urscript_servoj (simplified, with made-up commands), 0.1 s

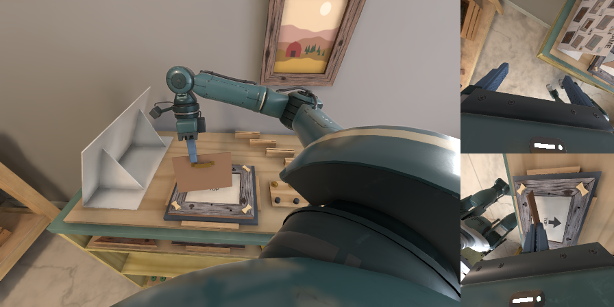R joints 71 53 -63 99 98 -106 -6, 427 -245 173, -23 17 -96, 76 -57 -29, 2. L joints 112 35 -79 60 96 -99 -6, 596 254 415, 29 -19 -94, -56 -83 -1, 110. Torso joints 448. Base. Head -45 42. Camera 89 -59 523, 52 -53 -67, -71 -71 0
right: servoj([1.2461, 0.9169, -1.1040, 1.7205, 1.7056, -1.8450, -0.1126])
right: rq_move(251)
left: servoj([1.9509, 0.6186, -1.3869, 1.0396, 1.6837, -1.7266, -0.1093])
left: rq_move(0)
set_torso([0.448])
set_base([0.000, 0.000, 0.0000])
set_head([-0.7863, 0.7343])

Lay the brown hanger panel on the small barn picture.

right: servoj([1.2361, 0.9089, -1.1074, 1.7172, 1.7047, -1.8369, -0.1172])
right: rq_move(254)
set_head([-0.7841, 0.7340])
